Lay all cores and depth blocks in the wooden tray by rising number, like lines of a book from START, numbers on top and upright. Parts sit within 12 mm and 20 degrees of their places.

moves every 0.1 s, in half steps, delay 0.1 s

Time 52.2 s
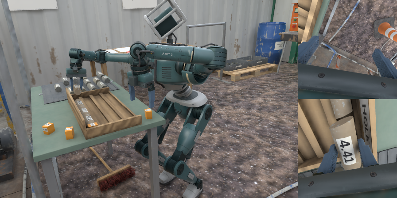C521 R383605567487599494411485456042e411571640 L486588460499600500567500426110e561546463

R492522498502498500500
R490542498
R490556496
R492554496
R494542498
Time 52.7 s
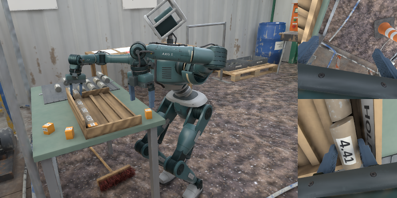C521 R381615566487599495412486455042e411573640 L486588460499600500567500426110e561546463

R496526500
R498514500500500500510
R500506500500500498505
R502502500
R500502498500500500500
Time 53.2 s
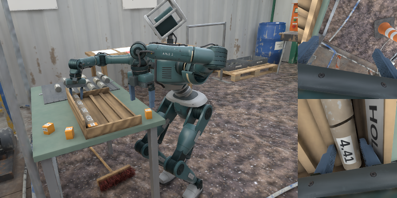C521 R380621566487599494412486455047e411576640 L487588460499600500567500426110e561546463

R500498498
R502474500
R504442502
R508416504
R508402508500500500517
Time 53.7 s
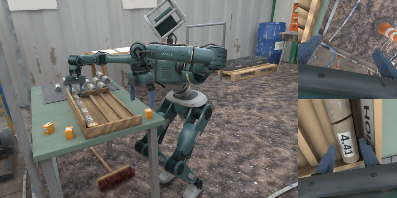C521 R381612566487599494412486455047e410574640 L486588460499600500567500426110e561546463

R505404526500500498500
R502418550502500496500
R492450578504500494500
R487482598504500492500
R485506607504500492500
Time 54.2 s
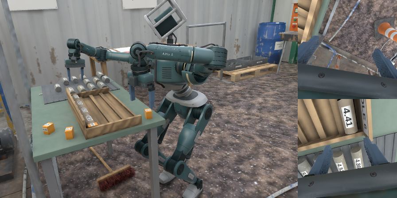C521 R381592580491599496411490455064e412568644 L486588460499600500567500426110e561546463

R487520604506500492500
R485534601506500492500
R487546594504500492500
R489550584504500494500
R490544568504500496500
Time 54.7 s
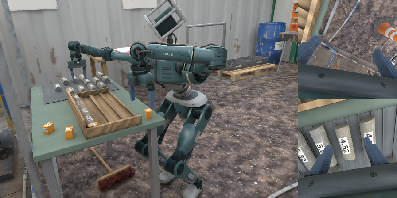C521 R377601607498600499411498455064e420571662 L486588460499600500567500426110e561546463

R493524538502500498500
R498508514
hold
hold
R498536498
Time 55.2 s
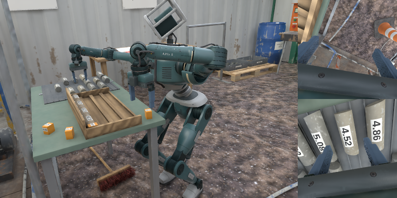C521 R376605614499600500411500455064e424572668 L486588460499600500567500426110e561546463

R498572498
R500582500
R500568500
R500538498
R500512500
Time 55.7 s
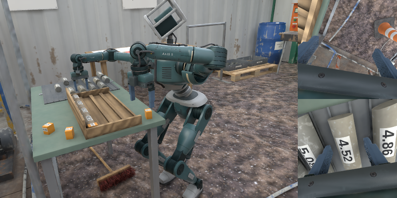C521 R376622614500600501411500455064e426574670 L486588460499600500567500426110e561546463

hold
R500500500500500498460
R500500500500500498460
R500498500500500500460
R500498500500500500460
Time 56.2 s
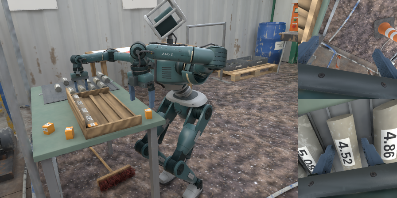C521 R376622614500600501411500455055e425574670 L486588460499600500567500426110e561546463

R500500500500500500460
R500500500500500500490
R500496500500500500490
R500470498500500500490
R500440496e496488494
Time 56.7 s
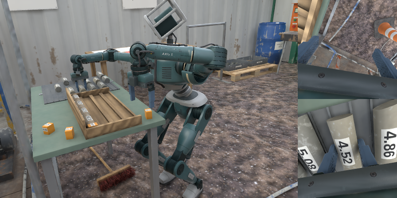C521 R376622614500600501411501455042e425574670 L486588460500600500567500426110e561546463

R507420484e490486484
R513418466500502500500e481488473
R524448435500504500500e475492461
R535480411500506502500e469494453
R541498399e468498447
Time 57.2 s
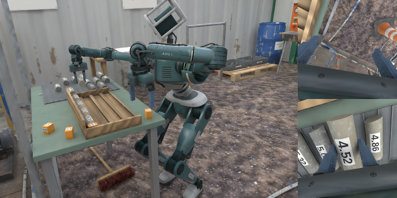C521 R380605604500600501410500457042e421571664 L486588460500600500567500426110e561545463

R541498397500504500500e466496437
R541498399500506500500e468496433
R541498399500506500500e470498427
R541500399500506500500e474494423
R541500399500506500500
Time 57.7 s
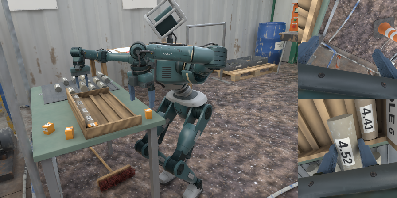C521 R391605576500600501408500461042e413571647 L486588460500600500567500426110e561545463

R541498399498506500500
R539496399498504500500
R539498399500504500500
R541498397500506500500
R541498399
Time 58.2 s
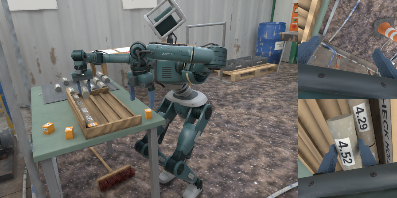C521 R402605548500600501406501466042e408569623 L486588460500600500567500426110e561545463

R539498399498504502500
R539498399498506502500
R541498399500506500500
R541498399500506500500
R541498399498506500500
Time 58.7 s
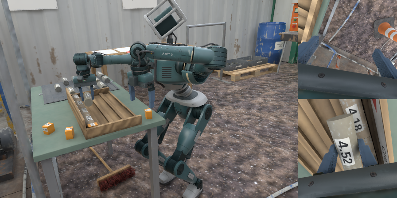C521 R413605520500600501404500471042e412568596 L486588460500600500567500426110e561545463

R535498409
R530498423498504500500
R517496455
R506496484
R498498500
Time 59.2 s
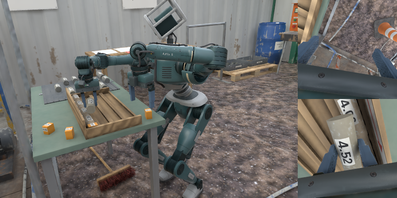C521 R421605501500600501403500475042e424566575 L486588460499600500567500426110e561545463

hold
B500500501
B499498511
B496495528
B494492545
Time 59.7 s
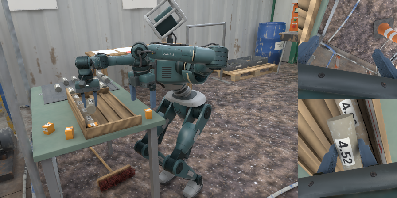C521 R422606499500600500404500472042e423566574 L489588459500600500569500428110e562545464

B493491554
B494491553
B495493541
B498496522
hold
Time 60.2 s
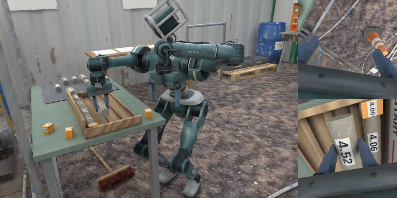C521 R439605487500600500410500456042e427566560 L511588459499600500580501441110e583546476

hold
hold
hold
hold
R500500500
R502508500
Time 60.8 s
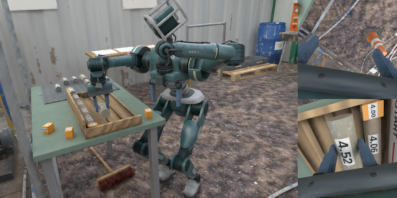C521 R438605487500600500410500456042e427566559 L511588459499600500580500441110e583545477

R504522501500498502500
R504542501
R502558500
R503556496
R503540492
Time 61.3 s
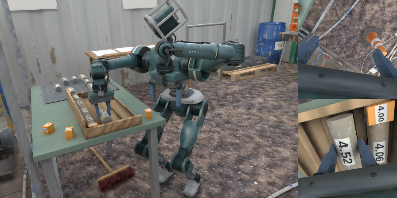C521 R439616486499600500411499455042e426570560 L511588459499600500580500441110e583545477

R505524493
R502516498500500500510
hold
hold
hold
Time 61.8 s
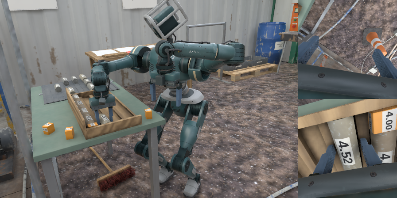C521 R440621485499600500411499455052e426573559 L511588459499600500580500441110e583545477

R498496500
R500468500
R499438504
R489426529
R476432559500500500512
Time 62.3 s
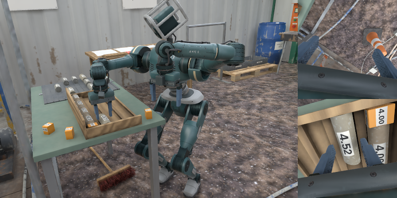C521 R439612486499600500411499455052e427570559 L511588459499600500580500441110e583545477

R465460585
R459486601e432486590
R457500608502500498500e436488601
R457502612
R457502610
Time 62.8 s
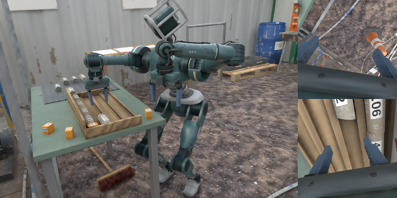C521 R429605511499600500411499455064e411565579 L511588459499600500580500441110e583546477

R457502610
R457502608
R455502610
R457502608
R457500608
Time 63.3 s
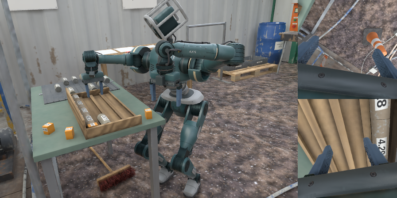C521 R417605541499600500411499455064e402568609 L511588459499600500580500441110e583546477

R457500608
R457500608
R457500608
R458500606
R458500606
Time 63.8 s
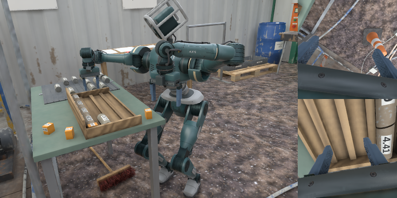C521 R406605570499600500411499455064e405571640 L511588459499600500580500441110e583546477

R456500608
R456500608
R458500606
R458500606
R456500606
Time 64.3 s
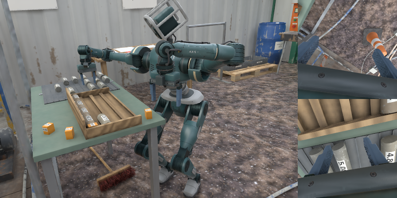C521 R394605599499600500411499455064e418573665 L511588459499600500580500441110e583546477

R456500606
R458500606e551494545
R458500606500500500500e552472539
R456500608e551456535
R456498606e537466522
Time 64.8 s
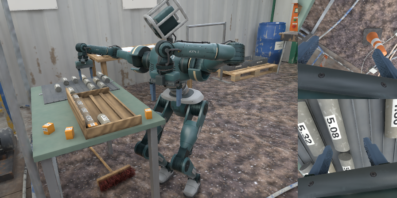C521 R382605629500600500411500455064e433570679 L511588459499600500580500441110e583545477

R456498606e526480514
R456500606e517490509
R456500608e511496506
R458500606
R456500606
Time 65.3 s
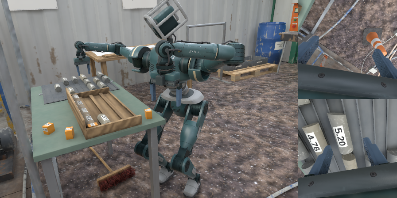C521 R370605658500600500411500455064e440565683 L511588459499600500580500441110e583546477

R456500608
R456500604
R457500596e464506474
R464500581e459508469
R478502547
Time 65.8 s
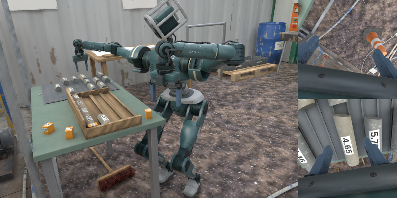C521 R359605686500600500411500455064e434564679 L511588459499600500580500441110e583546477

hold
hold
hold
hold
hold
R502522500
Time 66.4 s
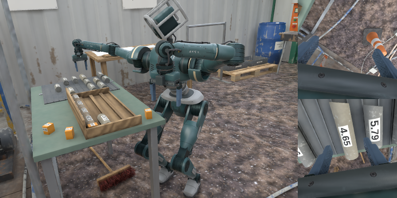C521 R357605690500600501411500455064e430565676 L511588459499600500580500441110e583546477

R502544498
R502560498
R502566498
R502556500
R500540502
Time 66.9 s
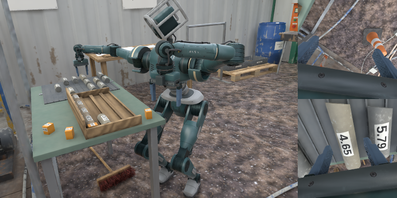C521 R358617690500600501411500455064e432567678 L511588459499600500580500441110e583546477

R500520500
hold
R500500500
R500500500500500500460
R500500500500500500460
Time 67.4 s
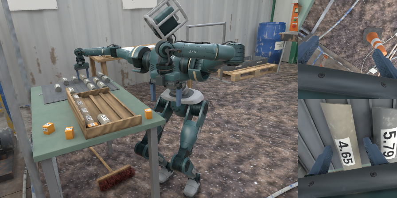C521 R358622690500600501411500455064e433568679 L511588459499600500580500441110e583546477

R500500500500500500460
R500500500500500500460
R500500500500500500460
R500500500500500500490
R500494500500500500490
R500470500500500500490
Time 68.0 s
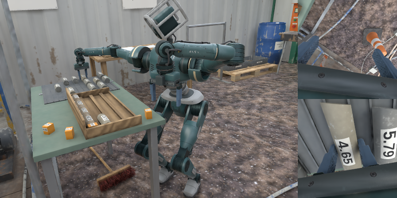C521 R358622690500600501411500455042e433568679 L511588459499600500580500441110e583546477

R501440496e500492498
R505420483500502500500e504490499
R512418464500506500500e510486504
R521444433500510500500e518492513
R530480408500512500500
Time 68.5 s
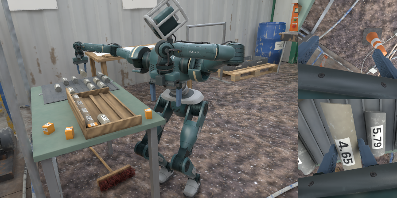C521 R359608686500600501410500457042e433565679 L511588459500600500580500441110e583546477

R534498396500512500500
R536500394498514500500
R536500393498514500500
R534500392498514500500
R534500392498514498500e485510491
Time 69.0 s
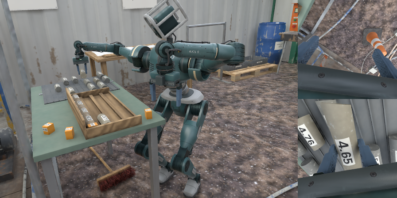C521 R368605659499600501405499468042e438565682 L511588459500600500580500441110e583545477

R534500392500514498500
R532498392500512500500
R534498392498512500500
R534498394498514500500
R534498394500514500500
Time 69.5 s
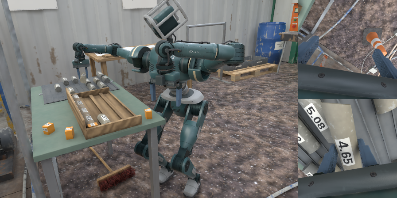C521 R377605630499600501402500480042e433566678 L511588459499600500580500441110e583545477

R534498394500514500500
R534498394500514500500
R530498404500512500500
R525498421498510500500
R516498452498506500500
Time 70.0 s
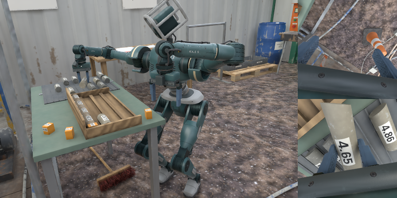C521 R386605602499600501400500493042e420569666 L511588459500600500580500441110e583545477

hold
R500496500
hold
hold
hold
B501502503
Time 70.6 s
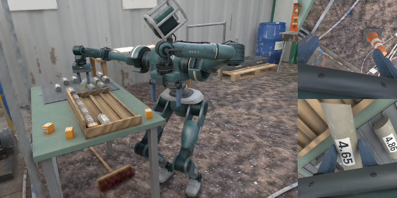C521 R388605596500600500400500496042e416571663 L511588459500600500580500441110e583546477

B502507513
B503514527
B505521541
B507527552
B507531559
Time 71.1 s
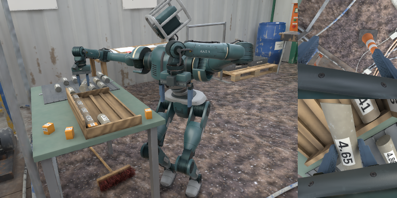C521 R391605582500600500401500488042e415571650 L524588454500600500585500447110e595545477

B507533563
B507534564
B507532562
B507529556
B506524546
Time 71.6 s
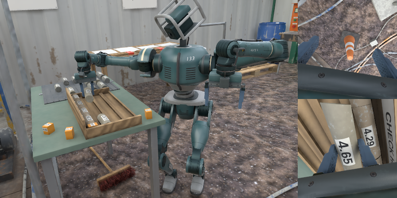C521 R410605536500600501406500466042e418571608 L569588442499600500595501468110e633546481

B504518534
B502510521
hold
hold
hold
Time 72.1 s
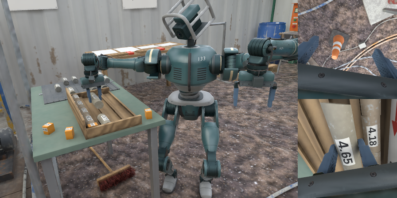C521 R423605516499600501411500455042e422571589 L592588441499600500598501479110e650546487

hold
hold
hold
R506508494
R512522489
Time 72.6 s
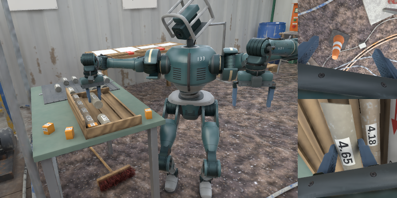C521 R422605517500600500410500456042e422571589 L591588441500600500598500478110e650546487

R511544491
R505556496
R502552497
R502540494
R503524495
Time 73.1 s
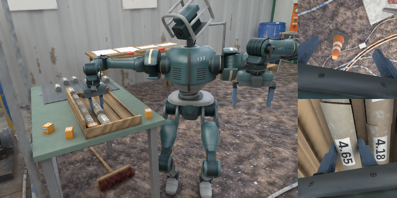C521 R424618515500600500410500456042e422571589 L591588441500600500598500478110e650546487

R502516497500500500510
R501506498
hold
hold
hold
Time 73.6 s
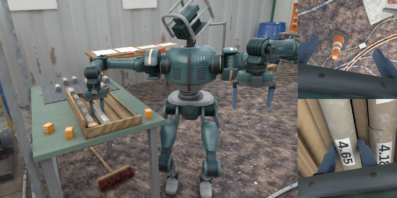C521 R425621514500600501411500455042e422571589 L591588441500600500598500478110e650545487

hold
R500496500
R500474500
R500446500
R499420497500496500500
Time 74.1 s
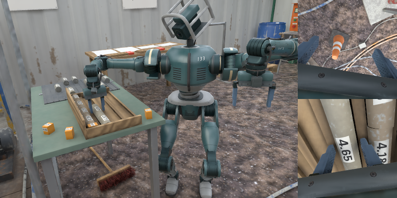C521 R425617514499600500410500456052e422571589 L591588441500600500598500478110e650546487

R496408488500490500512
R483424460500472500500
R470448432500450500500
R462476413500436500500
R459492406500430500500e503510397
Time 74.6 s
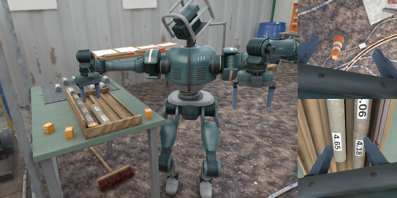C521 R421599506500600500422500438064e420574576 L591588441500600500598500478110e650546487

R458502403500426500500e510500401
R460504401500426500500e515484405
R458502400499426502500e523470407 Le499498502
R456500404498428503500e532466408
R459500410498434503500
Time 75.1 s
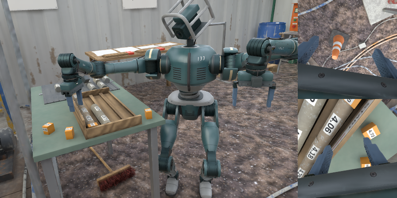C521 R409598478501600500484500401064e424572549 L591588441500600500598500478110e650545487

R466502425499446502500
R479502455499468502500
hold
R496502499499498502500
hold
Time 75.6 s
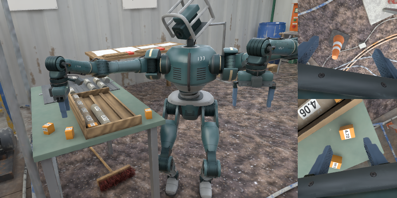C521 R404598465500600500516500401064e432566531 L591588441500600500598500478110e650545487

hold
hold
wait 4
R497530501
R496562502499500502500
R495586504
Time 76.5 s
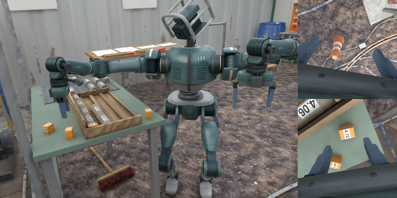C521 R404601465500600500516500401064e432567532 L591588441499600500598500478110e650545487

R496588502
R499576502
R500556500
R500530500
R500510500
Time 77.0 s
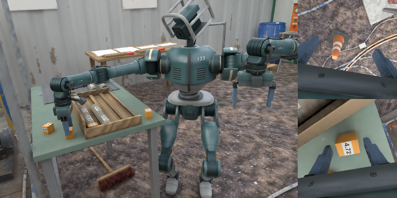C521 R403621466499600499516500401064e429577536 L591588441500600500598500478110e650545487

hold
R500500500500500500460
R500500500500500500460
R500500500500500500460
R500500500500500500460
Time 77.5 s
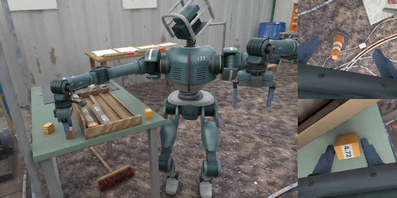C521 R403623466499600499516500401050e429577536 L591588441500600500598500478110e650545487

R500500500500500500460
R500500500500500500490
R500494500500500500490
R500470500500500500490
R500440500
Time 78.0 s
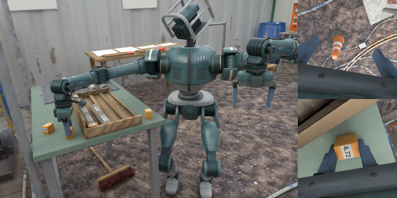C521 R403622466499600500516500401041e429577536 L591588441500600500598500478110e650545487

R500414500
R502400501
R504398512500506500500
R504410527500514500500
R505444547500524500500
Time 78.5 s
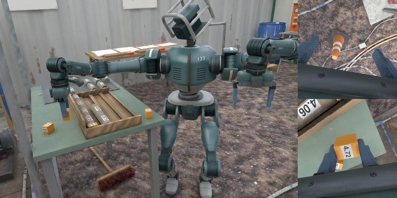C521 R404597467499600499513499401041e430568534 L591588441500600500598500478110e650545487

R509478563502532501500e469498566
R510496572501536498500
R511500570501536498500
R511502570501538498500
R510502572501538498500
